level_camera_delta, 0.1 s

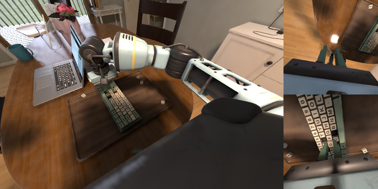R -166 372 318, 0 100 0, -81 0 -58, 16. L -355 170 26, 1 100 -1, 81 0 58, 25. Base. Camera 429, 0 79 61, 100 0 0

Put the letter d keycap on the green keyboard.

R500504501500500500515 L500500500 B500500500
